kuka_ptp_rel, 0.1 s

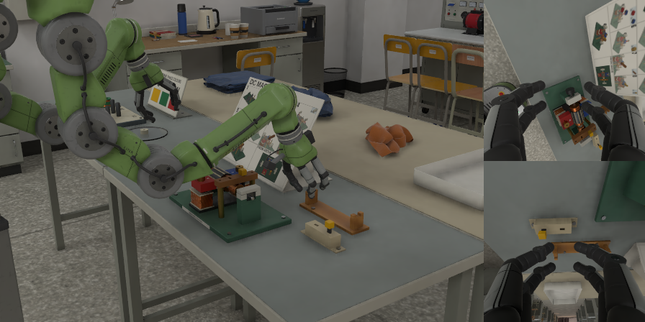R joints 19 4 34 81 145 116 46, 589 -351 944, 41 -6 -91, 20 98 2, 30, tips 19 -23 146, 18 23 146, -18 22 146, -18 -23 146. L joints -5 -11 57 92 63 -151 -140, 528 156 1057, 41 -3 -91, 80 -47 38, 60, tips 19 38 147, 18 -38 146, -18 -38 146, -18 38 146. Torso joints 753. Base. Camera -435 -1195 1488, 64 68 -34, 72 -69 -2

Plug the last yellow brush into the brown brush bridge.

R: PTP_REL {A1 1.76, A2 1.64, A3 -1.66, A4 -1.86, A5 2.00, A6 -2.52, A7 -0.43}
R: GRIP(29.9)
L: GRIP(60.0)
